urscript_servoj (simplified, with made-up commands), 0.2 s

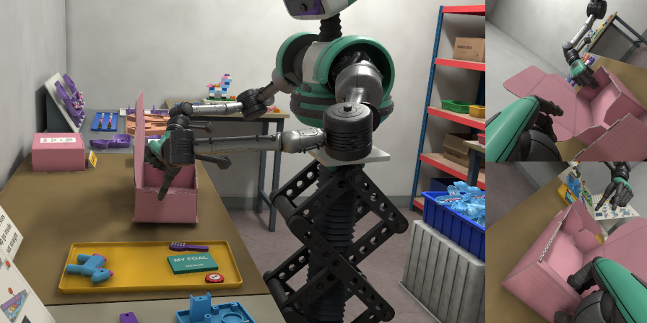R joints 36 48 -45 104 83 -54 -59, 472 -105 42, 24 12 -96, 7 99 14, 3, tips 14 31 123, 25 49 125, 7 49 126, -10 43 56, -22 42 51. L joints 52 66 -56 87 143 -61 -103, 504 230 135, 26 -47 -84, 5 88 -48, 72, tips 15 12 123, 15 -106 124, 6 -44 74, -10 -40 66, -21 -39 59. Torso joints 256. Base. Camera 546 1434 495, -18 -95 -25, -98 17 6
right: servoj([0.6299, 0.8362, -0.7782, 1.8093, 1.4438, -0.9404, -1.0319])
right: rq_move(247)
right: set_thumb([0.014, 0.031, 0.123])
right: set_index([0.025, 0.049, 0.125])
right: set_middle([0.007, 0.049, 0.126])
right: set_ring([-0.010, 0.043, 0.056])
right: set_little([-0.022, 0.042, 0.051])
left: servoj([0.9103, 1.1527, -0.9773, 1.5099, 2.4893, -1.0676, -1.7995])
left: rq_move(65)
left: set_thumb([0.015, 0.012, 0.123])
left: set_index([0.015, -0.106, 0.124])
left: set_middle([0.006, -0.044, 0.074])
left: set_ring([-0.010, -0.040, 0.066])
left: set_little([-0.021, -0.039, 0.059])
set_torso([0.256])
set_base([0.000, 0.000, 0.0000])

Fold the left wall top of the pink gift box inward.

right: servoj([0.6235, 0.8297, -0.7842, 1.7866, 1.4487, -0.9403, -1.0501])
right: rq_move(255)
right: set_thumb([0.018, 0.055, 0.114])
right: set_index([0.019, 0.036, 0.119])
right: set_middle([0.004, 0.033, 0.116])
right: set_little([-0.022, 0.041, 0.052])
left: servoj([0.9003, 1.0565, -0.9626, 1.3245, 2.5835, -1.2527, -1.8358])
left: set_ring([-0.010, -0.039, 0.065])
